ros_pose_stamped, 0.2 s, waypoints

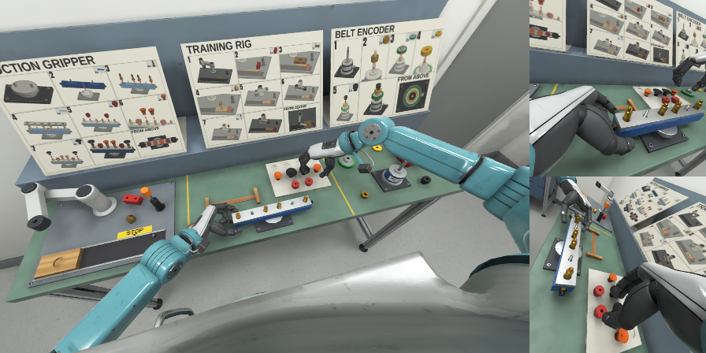R 449 -270 90, -1 6 -100, 59 81 4, 38, tips 15 20 124, 21 73 126, 4 74 125. L 367 4 45, 0 -79 -62, -100 0 1, 31, tips 15 -15 124, 15 -78 125, 6 -44 74. Base. Head -14 54. Camera 106 -18 616, 56 -14 -81, -25 -97 0
right_pose: {position: {x: 0.4490, y: -0.2704, z: 0.0902}, orientation: {x: -0.308, y: -0.951, z: -0.024, w: 0.015}}
right_gripper: {position: 0.0384}
right_thumb: {thumb_x: 0.0150, thumb_y: 0.0198, thumb_z: 0.1243}
right_index: {index_x: 0.0208, index_y: 0.0729, index_z: 0.1255}
right_middle: {middle_x: 0.0044, middle_y: 0.0735, middle_z: 0.1250}
left_pose: {position: {x: 0.3669, y: 0.0044, z: 0.0454}, orientation: {x: 0.638, y: -0.633, z: 0.308, w: 0.311}}
left_gripper: {position: 0.0305}
left_thumb: {thumb_x: 0.0154, thumb_y: -0.0154, thumb_z: 0.1242}
left_index: {index_x: 0.0152, index_y: -0.0781, index_z: 0.1253}
left_middle: {middle_x: 0.0063, middle_y: -0.0437, middle_z: 0.0743}
base: {forward: 0.0000, left: 0.0000, turn_left: 0.000}
head: {pan: -0.250, tilt: 0.950}

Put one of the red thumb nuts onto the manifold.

right_pose: {position: {x: 0.4538, y: -0.2693, z: 0.0722}, orientation: {x: -0.270, y: -0.963, z: -0.002, w: 0.002}}
right_gripper: {position: 0.0381}
right_thumb: {thumb_x: 0.0149, thumb_y: 0.0201, thumb_z: 0.1243}
right_index: {index_x: 0.0208, index_y: 0.0728, index_z: 0.1256}
right_middle: {middle_x: 0.0044, middle_y: 0.0730, middle_z: 0.1250}
left_pose: {position: {x: 0.3669, y: 0.0044, z: 0.0457}, orientation: {x: 0.638, y: -0.633, z: 0.308, w: 0.311}}
left_gripper: {position: 0.0308}
left_thumb: {thumb_x: 0.0155, thumb_y: -0.0159, thumb_z: 0.1242}
left_index: {index_x: 0.0153, index_y: -0.0782, index_z: 0.1252}
left_middle: {middle_x: 0.0063, middle_y: -0.0437, middle_z: 0.0744}
base: {forward: -0.0002, left: 0.0001, turn_left: 0.000}
